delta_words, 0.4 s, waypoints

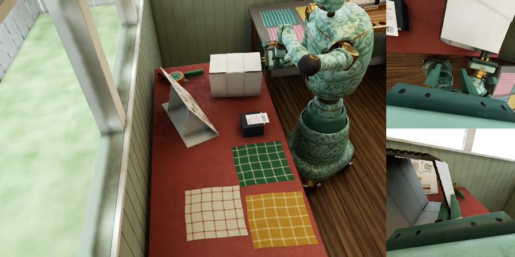R 232 1184 1759, -100 -2 8, 8 -35 94, 3. L 324 1071 1564, -15 96 25, 7 -24 97, 45. Base. Camera 1353, -8 70 71, 99 11 0

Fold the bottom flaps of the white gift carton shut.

R up 4 away 37 tipnear 12 ccw 1 close 3 L left 1 tipaway 0 B500500500
